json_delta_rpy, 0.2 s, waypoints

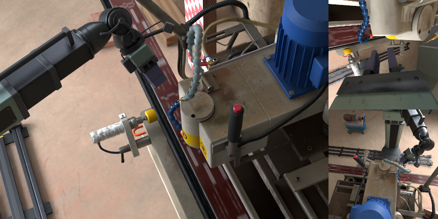R 632 91 1182, 31 -57 -76, 3 -80 60, 23. Base. Camera 414 -734 2308, 15 54 -83, 93 -37 -8

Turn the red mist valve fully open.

{"arm": {"position": {"x": 13.5, "y": 11.7, "z": -8.4}, "rotation": {"roll": 4.1, "pitch": 0.8, "yaw": -7.7}}, "base": {"forward": 0.0, "left": -0.1, "turn_left": 0.0}}
